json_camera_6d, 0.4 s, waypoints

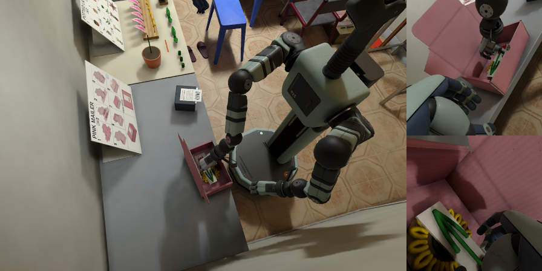R 15 166 1176, -5 40 91, -88 41 -23, 35, tips 13 6 92, 13 70 92, 5 37 62, -8 34 55. L 238 223 1028, -12 30 95, 99 10 10, 32, tips 13 -17 105, 17 -62 105, 3 -61 106, -10 -62 102. Base. Camera 1161, 4 -41 -91
{"right": {"position": [0.015, 0.166, 1.176], "rotation": [0.472, 0.815, -0.335, -0.880, 0.415, -0.231], "gripper": 0.035, "thumb": [0.013, 0.006, 0.092], "index": [0.013, 0.070, 0.092], "middle": [0.005, 0.037, 0.062], "ring": [-0.008, 0.034, 0.055]}, "left": {"position": [0.238, 0.223, 1.028], "rotation": [0.068, -0.948, 0.310, 0.990, 0.102, 0.096], "gripper": 0.032, "thumb": [0.013, -0.017, 0.105], "index": [0.017, -0.062, 0.105], "middle": [0.003, -0.061, 0.106], "ring": [-0.010, -0.062, 0.102]}, "base": [0.000, 0.000, 0.000]}

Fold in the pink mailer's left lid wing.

{"right": {"position": [0.020, 0.131, 1.097], "rotation": [0.472, 0.815, -0.335, -0.880, 0.415, -0.231], "gripper": 0.032, "thumb": [0.013, 0.009, 0.091], "index": [0.012, 0.070, 0.092], "middle": [0.005, 0.037, 0.062], "ring": [-0.008, 0.034, 0.055]}, "left": {"position": [0.239, 0.223, 1.027], "rotation": [0.068, -0.948, 0.310, 0.990, 0.102, 0.095], "gripper": 0.032, "thumb": [0.013, -0.017, 0.105], "index": [0.017, -0.062, 0.105], "middle": [0.003, -0.062, 0.105], "ring": [-0.010, -0.062, 0.102]}, "base": [0.000, 0.000, 0.000]}
